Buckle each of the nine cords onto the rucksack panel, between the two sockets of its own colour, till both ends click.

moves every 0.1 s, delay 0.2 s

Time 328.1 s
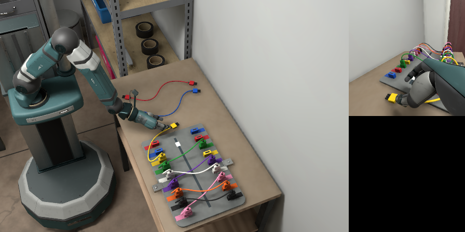C550 R485847528569561540554494416024t515520624i515574625m506544574e396737538

R500507499504502499500
R499502499
hold
hold
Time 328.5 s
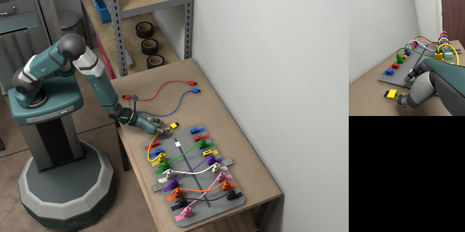C550 R486852527573554542549501413024t515520624i515574625m506544574e402743536

R506505504499499500500
R512510508499497501500
R517513511499497501500
R518514512500497501500
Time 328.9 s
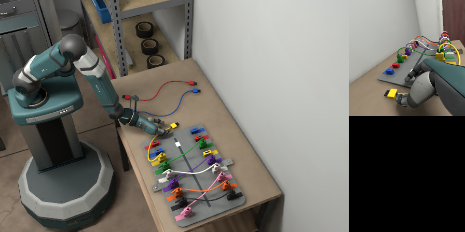C550 R487853528572555542550500414024t515520624i515574625m506544574e403744536

R515512510500497501500
R511510508
R507508505t501504500i499497500
hold
